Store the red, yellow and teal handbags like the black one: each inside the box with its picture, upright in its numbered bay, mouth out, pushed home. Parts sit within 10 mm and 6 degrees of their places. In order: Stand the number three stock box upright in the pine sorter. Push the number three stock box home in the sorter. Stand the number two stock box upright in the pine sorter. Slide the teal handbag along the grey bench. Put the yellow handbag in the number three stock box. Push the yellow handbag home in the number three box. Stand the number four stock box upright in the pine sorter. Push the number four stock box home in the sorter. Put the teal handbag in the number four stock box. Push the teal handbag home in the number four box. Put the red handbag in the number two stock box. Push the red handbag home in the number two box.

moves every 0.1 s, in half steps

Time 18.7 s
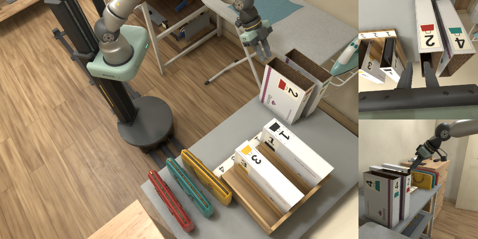C559 R555711434538580453578500562022e457648509

R505494508
hold
hold
R512524485
R523548468
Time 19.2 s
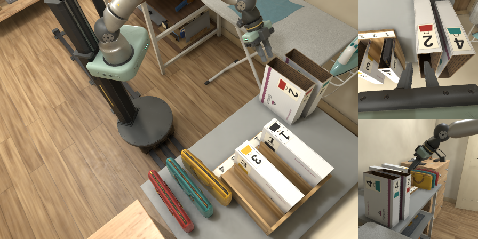C559 R558714433537580453578500562022e459650508

R532562456
R534562457
R532558461
R525550467
R513528482
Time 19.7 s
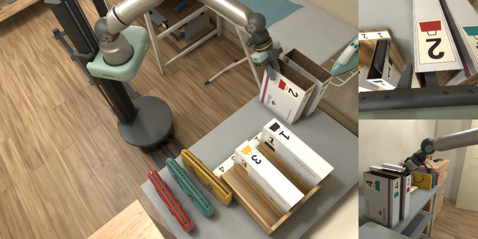C559 R566730423537580453578500562022e468663498

hold
hold
hold
R500500500500500500478
hold
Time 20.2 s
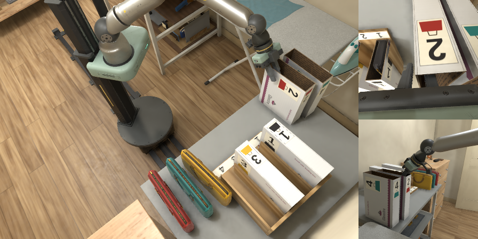C559 R566730423537580453578500562020e469664497

hold
hold
R500496500
R500482500
R500464500
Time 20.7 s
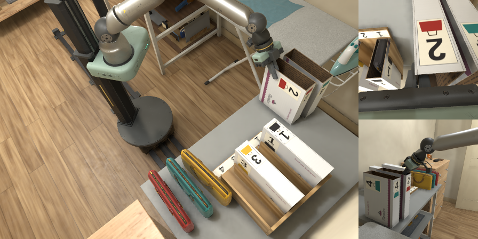C559 R566727423537580453578500562002e469663497

R500458500
R500462500
R500478500
hold
hold
hold
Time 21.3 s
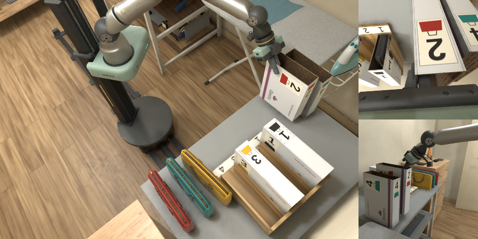C559 R566720423537580453578500562002e467661497

R476500489
R450500479
R430498471
R421500466
R414500463
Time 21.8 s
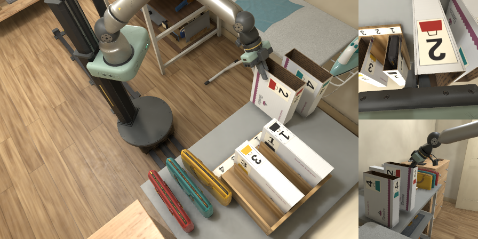C559 R552721416538580453578500563002e460650497

R412500462
R412500460
R416500455500502500500
R417500453
R418500452502502501500
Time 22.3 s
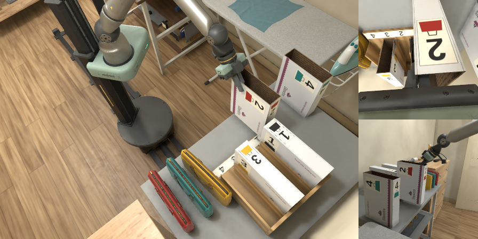C559 R528721404538580453578500562002e447638491

R421500448
R429500449500502500500
R442500456500502500500
R455500466
R475500482
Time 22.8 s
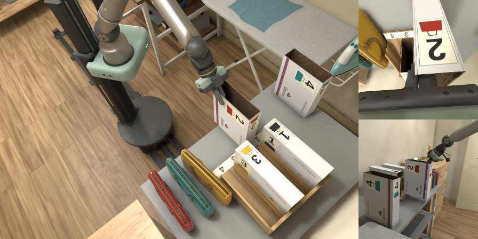C559 R511721392537580453579499561002e438632482

hold
hold
hold
R517496477491500495506
R535492453483500487500
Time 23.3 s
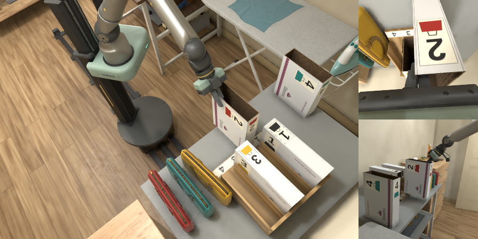C559 R510721390537580452579500561002e438633481

R544494442479500483500
R546494436475500482500
R548498437474500479500
R544504442474500479500
R536508450474500479500
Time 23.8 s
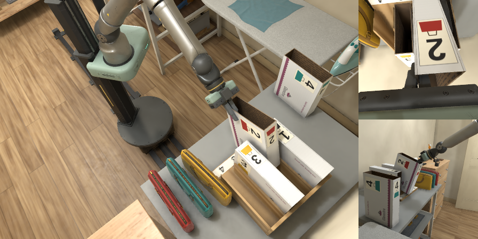C559 R523720372550558435579500561003e444640470

R533514459474500479500
R523520468473500481500e511532455
R514526480475500482500
R499534502480500484500
R488542521488500491500
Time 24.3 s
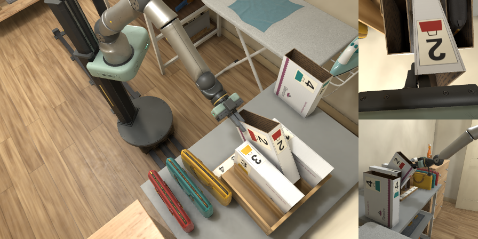C559 R528726366558531424580500561003e448649460

R476548536
R469560542
R473570537509500505500
R477572532509500505500
R488584515510500508500
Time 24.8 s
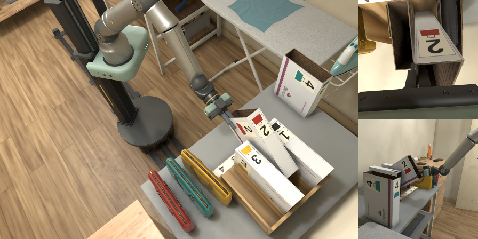C559 R522738375558529424580499560002e450651460

R501592498513500511500
R512594485513500511500
R517590477514500509500
R523584468514500509500
R527580463515498512500
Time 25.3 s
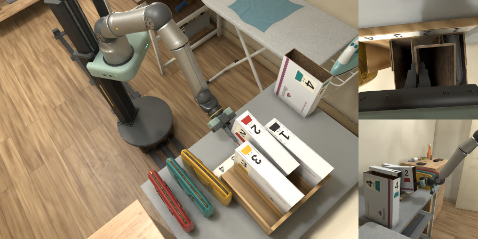C559 R525763371556539427580500561003e458667453

R531554458514500509500
R530526460507500505500
R520512476
hold
hold
